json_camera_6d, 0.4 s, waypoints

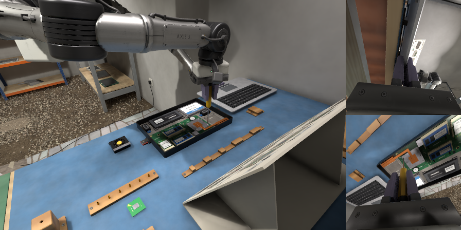R 116 -66 586, 7 84 54, -98 16 -12, 16. L 244 -154 943, 55 42 -72, -7 -84 -54, 5. Base. Camera 406, -7 -84 -54
{"right": {"position": [0.116, -0.066, 0.586], "rotation": [0.187, 0.518, -0.835, -0.980, 0.157, -0.122], "gripper": 0.016}, "left": {"position": [0.244, -0.154, 0.943], "rotation": [0.830, -0.345, 0.437, -0.065, -0.839, -0.540], "gripper": 0.005}, "base": [0.000, 0.000, 0.000]}

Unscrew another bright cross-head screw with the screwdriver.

{"right": {"position": [0.116, -0.061, 0.589], "rotation": [-0.123, 0.543, -0.831, -0.990, -0.010, 0.140], "gripper": 0.000}, "left": {"position": [0.244, -0.155, 0.942], "rotation": [0.831, -0.347, 0.435, -0.068, -0.839, -0.540], "gripper": 0.000}, "base": [0.000, 0.000, 0.000]}
